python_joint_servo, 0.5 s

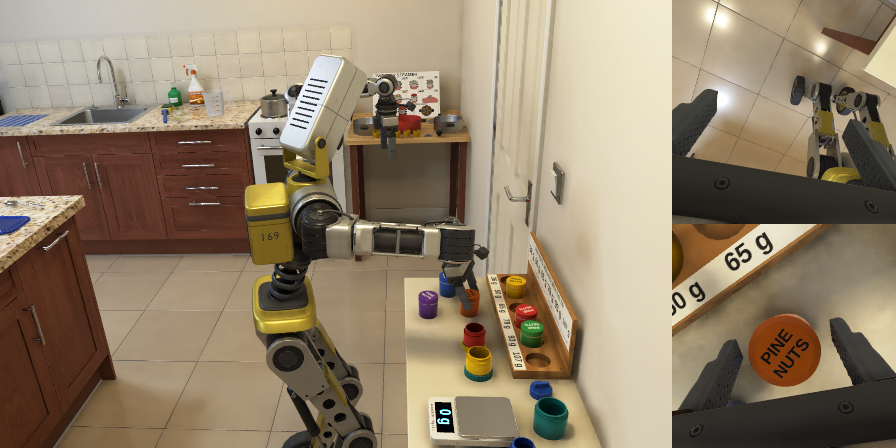R joints 89 23 -109 102 -113 80 -62, 458 -95 51, 28 -19 -94, -55 -84 0, 77. L joints 0 123 19 107 127 -96 25, 333 362 351, 0 0 -100, 0 -100 0, 110. Torso joints 416. Base. Camera -52 -1447 920, 10 91 -41, 99 -14 -6
right.servo_j([1.558, 0.402, -1.898, 1.778, -1.977, 1.396, -1.088])
right.gripper.move(0.077)
left.servo_j([0.004, 2.143, 0.338, 1.875, 2.220, -1.678, 0.440])
left.gripper.move(0.110)
torso.move(0.416)
base.move(0.000, 0.000, 0.000)

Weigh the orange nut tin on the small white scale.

right.servo_j([1.559, 0.404, -1.899, 1.783, -1.982, 1.395, -1.084])
right.gripper.move(0.037)
